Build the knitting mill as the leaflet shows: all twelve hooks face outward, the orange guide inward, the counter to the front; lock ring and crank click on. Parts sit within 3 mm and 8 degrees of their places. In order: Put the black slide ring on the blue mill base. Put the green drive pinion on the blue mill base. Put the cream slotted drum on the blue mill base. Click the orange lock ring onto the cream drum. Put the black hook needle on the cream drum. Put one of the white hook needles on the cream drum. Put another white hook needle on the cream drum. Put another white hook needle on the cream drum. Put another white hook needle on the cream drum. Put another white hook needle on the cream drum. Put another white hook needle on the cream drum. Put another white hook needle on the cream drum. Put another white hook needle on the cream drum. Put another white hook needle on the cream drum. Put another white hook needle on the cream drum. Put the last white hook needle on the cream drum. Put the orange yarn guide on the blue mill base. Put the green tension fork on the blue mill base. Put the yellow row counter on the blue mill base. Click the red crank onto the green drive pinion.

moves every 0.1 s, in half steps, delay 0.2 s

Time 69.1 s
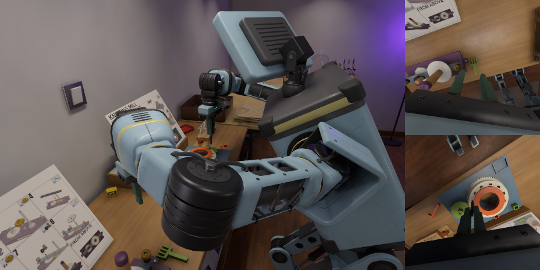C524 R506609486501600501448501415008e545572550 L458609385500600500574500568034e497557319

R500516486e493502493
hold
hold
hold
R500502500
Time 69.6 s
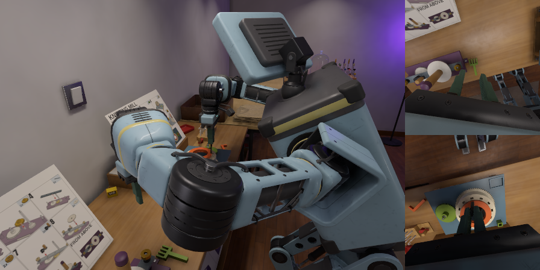C524 R506614478500600501469501405008e539573544 L458609385500600500574500568034e497557319

R506502499498500499500
R508504498
R507506500
R506510499
R503510499
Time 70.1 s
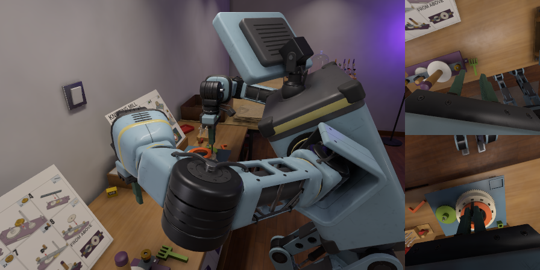C524 R507614477501600500469501405008e540574545 L458609385500600500574500568034e497557319

R500510500
R500512500
R500512500
R500512500
R500510500
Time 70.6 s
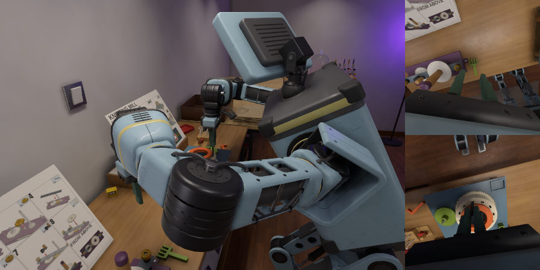C524 R508617477501600501469501405008e540576545 L458609385500600500574500568034e497557319

R500510500
R500512500
R502512501
R502510501
R500510500
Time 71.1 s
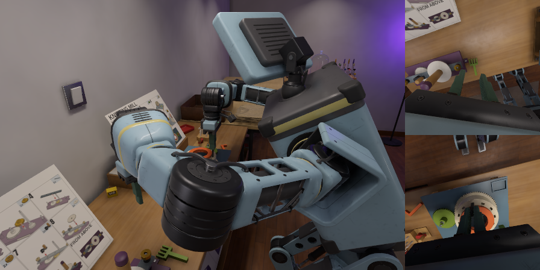C524 R508620477501600501469501405008e540577545 L458609385500600500574500568034e497557319

R500512500
R500512500
R500512500
R500510500
R500510500
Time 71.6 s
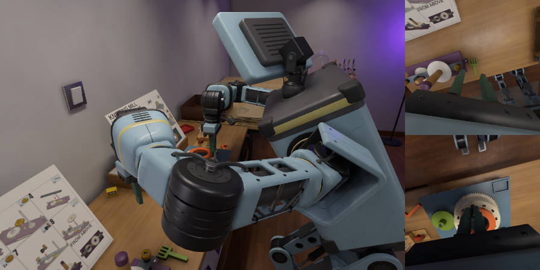C524 R508623477501600501469501405008e540579546 L458609385500600500574500568034e497557319

R500512500
R500510500
hold
hold
R500500500500500500510
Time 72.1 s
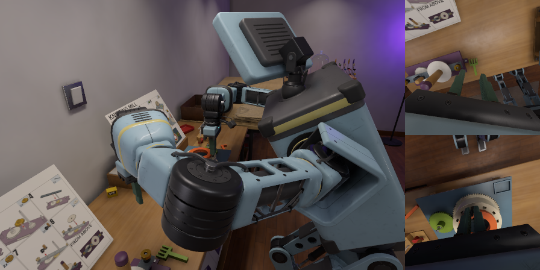C524 R508626477501600501469501405008e540581546 L458609385500600500574500568034e497557319

hold
hold
hold
hold
R500480500
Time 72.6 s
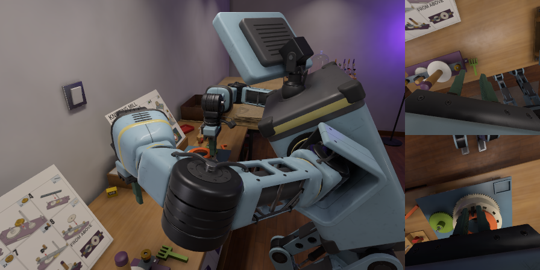C524 R508626477501600501469501405018e540581546 L458609385500600500574500568034e497557319

R501454503500502500500
R499442521500518500500
R498444546500540500500e527464524
R496468566501560498500e542476538
R495492577500570500500e551496543
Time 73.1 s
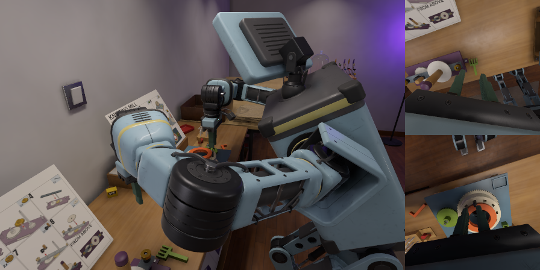C524 R508617480501600501460501408018e541577546 L458609385500600500574500568034e497557319

R493510583500574500500e553508543
R493518583500576500500e556510542
R494518581500576500500e553508536
R494518581500576500500e553510533
R494520581500574500500e549510528
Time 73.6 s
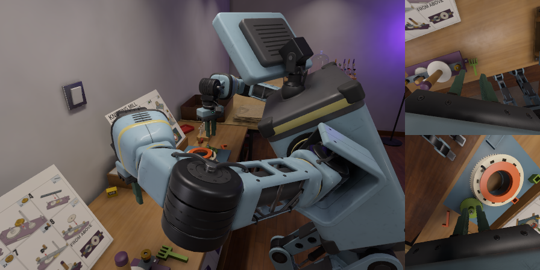C524 R506617501501600500411501454018e555575557 L458609385500600500574500568034e497557319

R494522581500574500500e548510525
R494520581500574500500e544508520
R494520581500576500500e543504518
R494522581500576500500
R496522582500574500500
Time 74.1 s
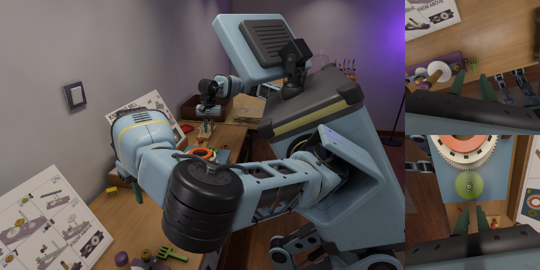C524 R505622523501600500403501522018e568578564 L458609385500600500573500568034e497558319

R496522582500574500500
R493520583500574500500
R494520581500574500500
R494520581500574500500
R494520581500574500500
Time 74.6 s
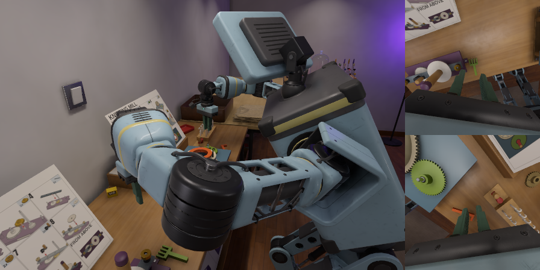C524 R504628546501600499441501580018e577580567 L458609385500600500574500568034e497557319

R496520582500574500500
R495520580500572500500e506502501
R494518574500568500500e500500500
R496514559502554501500e500500500
R497512543502542501500
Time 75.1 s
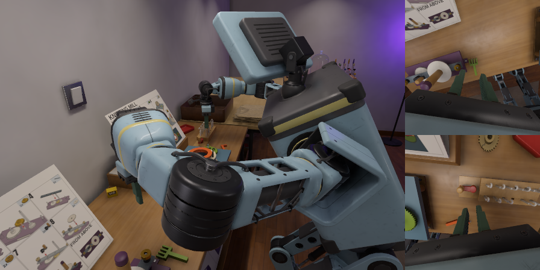C524 R504633568501600499506501600018e580582568 L458609385500600500574500568034e497557319

R497506527500524500500
R499504509500508500500
R500500500
hold
hold
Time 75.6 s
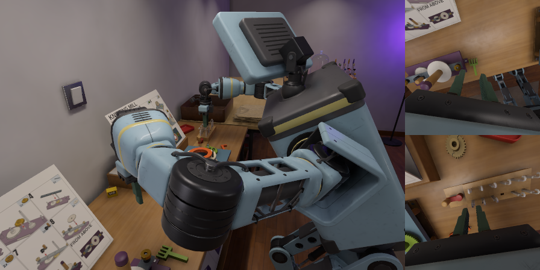C524 R503635576500600499532501595018e579582568 L458609385500600500574500568034e497557319

hold
R501514503501498498500
R501528503502498497500
R500536500
R500534500
R502530501
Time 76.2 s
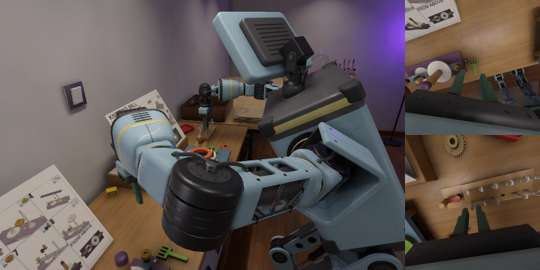C524 R503639576502600500531499595018e579583568 L458609385500600500574500568034e497557319

R502524501
R500514500
hold
hold
R500500500
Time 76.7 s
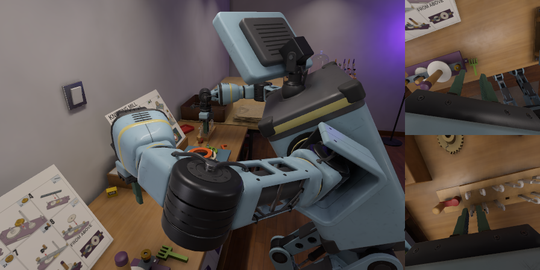C524 R503645576502600500531499595018e579585568 L458609385500600500574500568034e497557319

R500500500500500500494
hold
R500500500500500500496
hold
R500500500500500500497
hold
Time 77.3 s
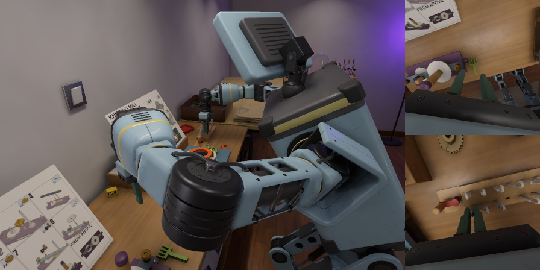C524 R503645576502600500531499595009e579586568 L458609385500600500574500568034e497557319

R500496500
R500472500
R501446498500498500500
R502428485500482500500
R501422468500464500500
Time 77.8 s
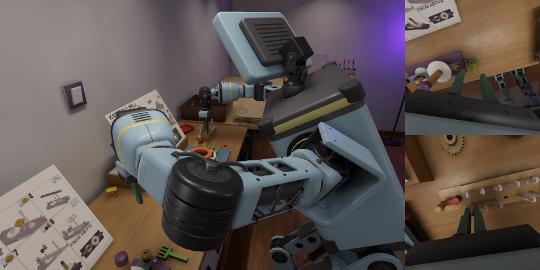C524 R503641576502600500531499595008e579585568 L458609385500600500574500568034e497557319

R502436452500444500500
R502458440500430500500
R504472434500426500500e496486500
R504480434499426497500e494486499
R504484434499424497500
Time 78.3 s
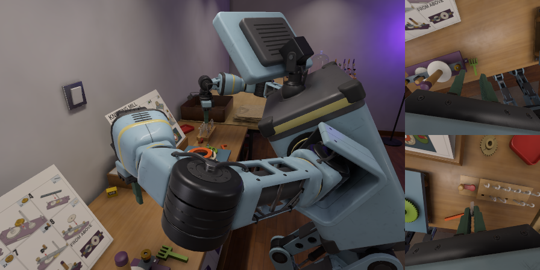C524 R503625564501600501485499599008e579580568 L458609385500600500574500568034e497557319

R502484433500424500500
R502486433500424500500
R504488434498424499500
R504488434498426499500
R502486436500426500500
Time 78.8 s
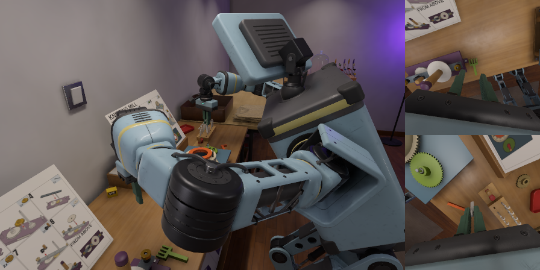C524 R504621546501600501424500565008e577578567 L458609385500600500574500568034e497558319

R504486434500424500500e479488492
R504488434498424499500
R504488434498426499500
R504490434500426500500
R504486434500424500500
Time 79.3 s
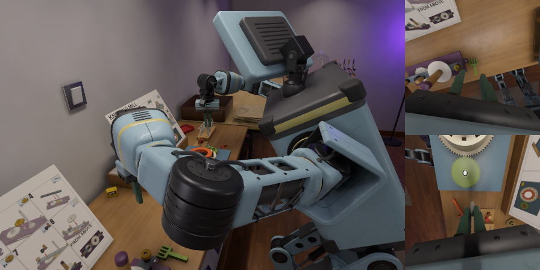C524 R505617529501600501400501499008e571576565 L458609385500600500574500568034e497557319

R504486434501424498500
R502486436500426500500e464492482
R502486436498426499500e463486479
R504486434498424499500
R502486433500424500500
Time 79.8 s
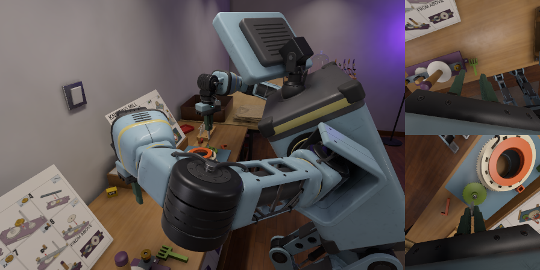C524 R505614511501600501425501434008e562575561 L458609385501600500574500568034e497557319

R504490434500426500500
R502490436500426500500
R503494438500428500500e464480471
R503500443500434500500e469476471
R504510455500450500500e476490478
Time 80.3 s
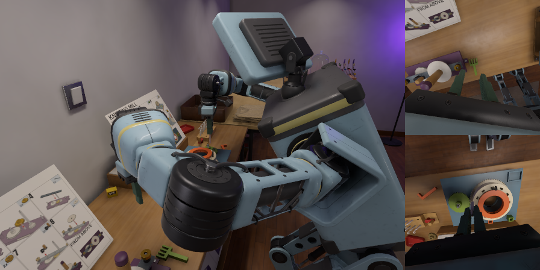C524 R506611493501600501486501401008e550574554 L458609385500600500574500568034e497557319

R503518469498466499500e482504484
R501516484498482499500
hold
hold
hold
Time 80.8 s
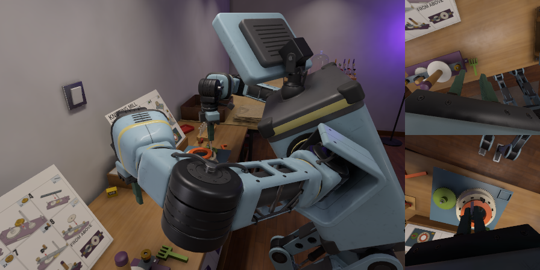C524 R506613484501600501521501402008e544572549 L458609385500600500574500568034e497558319

hold
R503502502497500501500
R508504503
R510506504497500501500
R508508503
R504510500498500499500
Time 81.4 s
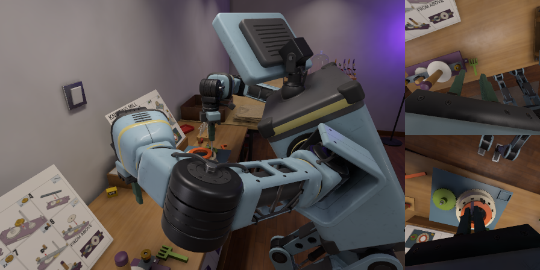C524 R507614485501600499521499402008e545572550 L458609385500600500574500568034e497558319

R501510498
R500512500
R500512500
R499512502
R500512500
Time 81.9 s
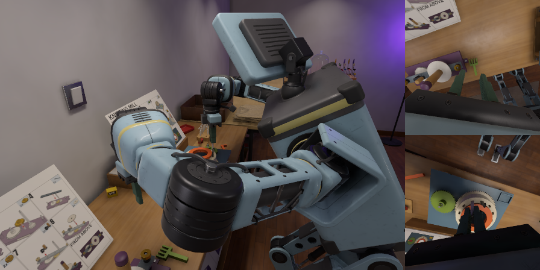C524 R508617485501600498520498402008e546574551 L458609385500600500574500568034e497558319

R500512500
R500510500
R500510500
R500512500
R500512500
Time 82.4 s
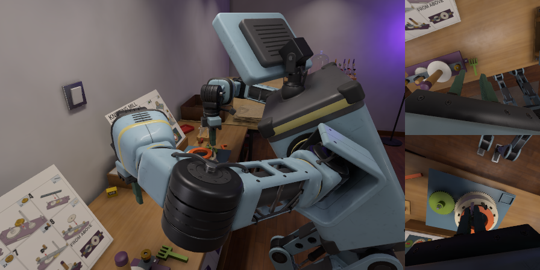C524 R508620485501600498521498402008e546576551 L458609385500600500574500568034e497558319

R500512500
R499512502
R499512502
R500510500
R500510500
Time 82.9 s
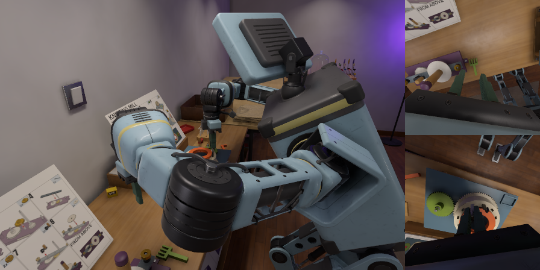C524 R508623485501600498521498402008e546577551 L458609385500600500574500568034e497558319

R500512500
R500512500
hold
hold
hold
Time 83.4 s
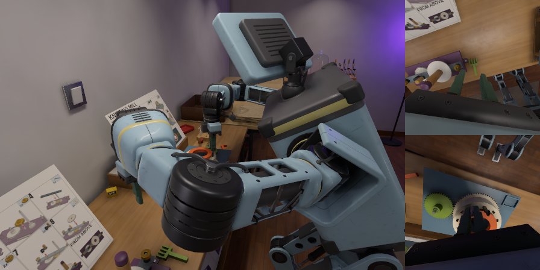C524 R508626485501600498521498402008e546579551 L458609385500600500574500568034e497558319

R500500500500500500510
hold
hold
hold
R500486500
